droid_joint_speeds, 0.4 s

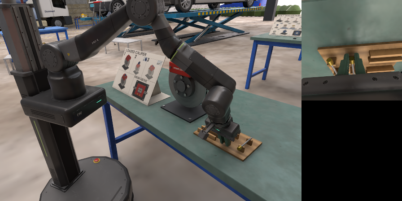R joints -5 74 51 30 45 -79, 751 80 36, 19 37 -91, -90 44 0, 12. Torso joints 491. Camera 756 -570 515, -39 81 -44, 91 42 -4

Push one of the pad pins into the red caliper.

[0.00, -0.05, 0.02, -0.01, 0.02, 0.02, 1.00, 0.000]
